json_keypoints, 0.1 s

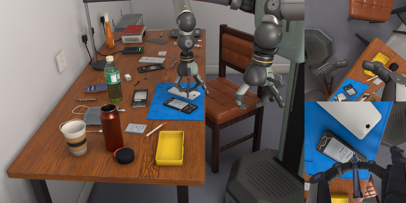R 458 -156 67, 1 5 -100, -94 35 0, 5, tips 0 -13 129, 23 81 144, 0 10 131, -23 81 144. L 473 287 217, 18 1 -98, 98 -2 18, 26, tips 0 23 129, 23 -102 129, 0 -21 131, -23 -102 129. Base. Camera 1066 996 770, -30 -81 -49, -92 39 -8
{"right": {"points": [456.6, -161.7, 187.2, 469.9, -160.5, 67.3, 446.5, -151.8, 67.4], "thumb": [0.0, -12.9, 129.0], "index": [23.0, 81.0, 144.3], "middle": [0.0, 9.8, 130.7], "ring": [-23.0, 81.0, 144.3]}, "left": {"points": [451.2, 286.0, 335.0, 495.9, 286.4, 221.3, 450.6, 287.3, 212.9], "thumb": [0.0, 23.1, 129.1], "index": [23.0, -102.4, 129.1], "middle": [0.0, -20.7, 131.1], "ring": [-23.0, -102.3, 129.3]}, "base": [0.0, 0.0, 0.000]}

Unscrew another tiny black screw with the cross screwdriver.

{"right": {"points": [456.2, -158.8, 187.5, 466.6, -162.5, 67.6, 453.7, -147.2, 67.7], "thumb": [0.0, 8.1, 111.9], "index": [23.0, 81.5, 143.9], "middle": [0.0, -24.0, 98.6], "ring": [-23.0, 81.5, 143.9]}, "left": {"points": [451.2, 286.2, 335.0, 496.1, 286.6, 221.3, 450.4, 287.5, 212.8], "thumb": [0.0, 23.6, 129.2], "index": [23.0, -102.1, 129.1], "middle": [0.0, -20.9, 131.0]}}
